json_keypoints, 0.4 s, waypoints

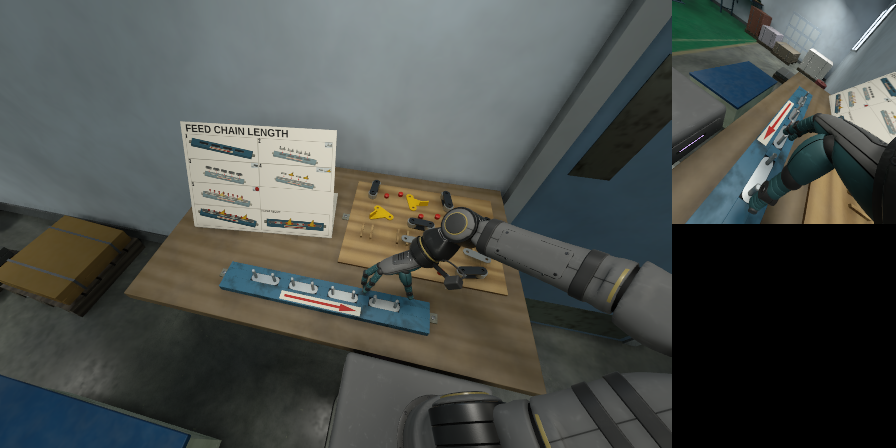R 300 125 951, -25 -1 -97, -1 100 -1, 81, tips 13 -11 103, 19 89 105, 5 89 105. Base. Head 13 50. Camera 14 176 1504, 62 14 -77, 23 -97 0
{"arm": {"points": [330.1, 126.5, 1067.2, 300.5, 74.8, 951.5, 299.9, 175.4, 950.4], "thumb": [12.8, -10.7, 103.2], "index": [19.5, 88.6, 104.5], "middle": [5.4, 89.4, 105.4]}, "base": [0.0, 0.0, 0.000], "head": [0.229, 0.877]}

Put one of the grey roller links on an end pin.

{"arm": {"points": [438.4, 67.8, 1070.0, 398.0, 30.9, 952.0, 439.9, 122.3, 951.9], "thumb": [13.2, -10.1, 103.6], "index": [19.6, 89.1, 104.6], "middle": [5.5, 89.8, 105.4]}, "base": [0.1, 0.1, 0.000]}
